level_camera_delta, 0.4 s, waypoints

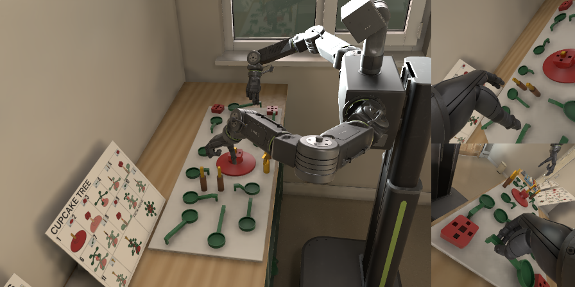R 123 921 1644, 0 100 0, -21 0 -98, 7, tips 13 29 104, 20 48 105, 5 49 105, -8 34 51, -18 33 46. L -38 779 1033, 0 100 0, 85 0 -53, 76, tips 13 5 104, 20 -84 105, 5 -84 105, -9 -34 56, -18 -33 50. Base. Camera 991, -4 57 82, 100 8 0

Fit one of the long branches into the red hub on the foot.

R465440410500500502493t501514495i498493497m500494497r500500497l500500498 L501500500500500500499t500500500m500500500r500500499l500500500 B500500500
